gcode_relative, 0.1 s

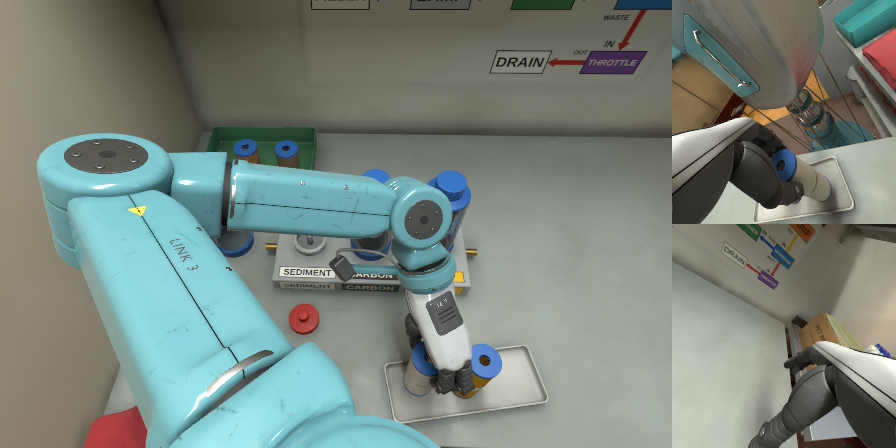R 461 -105 258, 0 0 -100, 100 0 0, 96, tips 15 -12 123, 21 106 124, 4 106 125. L 261 248 135, 0 0 -100, 49 87 0, 37, tips 15 -22 124, 21 -73 125, 4 -73 124. Base. Camera 71 256 671, 48 32 -82, 53 -85 -2

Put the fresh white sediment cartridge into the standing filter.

T2 G91 G1 X5.4 Y13.2 Z13.9 A0.1 B0.0 C2.9 S22.0
